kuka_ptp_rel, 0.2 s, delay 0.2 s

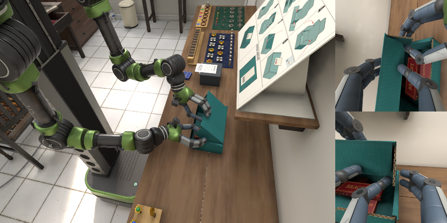R joints -8 -15 105 73 -39 13, 569 -89 891, 98 10 -14, 12 -99 11, 15, tips 0 -6 142, 12 27 146, -12 26 146. L joints -24 4 116 11 -99 9, 563 -25 942, 77 -41 -48, -53 -1 -84, 30, tips 0 23 146, 12 -25 147, -12 -24 147. Torso joints 600. Base. Camera 599 -549 1581, -22 62 -76, 97 23 -9

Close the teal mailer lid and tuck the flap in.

R: PTP_REL {A1 0.28, A2 -2.80, A3 2.75, A4 0.23, A5 -0.33, A6 0.11}
R: GRIP(24.6)
R: SET_thumb({thumb_x 0.0, thumb_y 3.0, thumb_z 1.1})
R: SET_index({index_x 0.0, index_y -3.8, index_z 0.0})
R: SET_middle({middle_x 0.0, middle_y -1.5, middle_z 0.1})
L: PTP_REL {A1 -0.02, A2 -0.03, A3 0.05, A4 -0.01, A5 -0.01, A6 0.01}
L: GRIP(15.2)
L: SET_index({index_x 0.0, index_y 1.1, index_z 0.1})
